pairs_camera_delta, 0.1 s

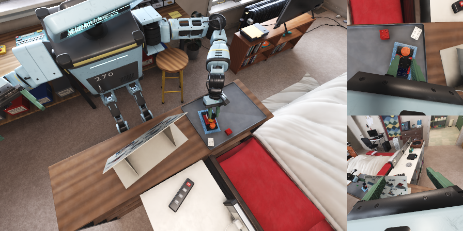R -432 14 453, 75 66 3, -59 69 -42, 110. L 223 -1 903, 8 80 60, -98 18 -11, 30. Base. Camera 896, 1 -48 -87

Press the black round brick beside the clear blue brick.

R: position x=+0 y=+0 z=+0 | L: position x=+0 y=+7 z=+9 rotation rx=+0.0 ry=+0.2 rz=+0.4 grip=-30 | base forward=+0 left=+0 turn_left=+0.0
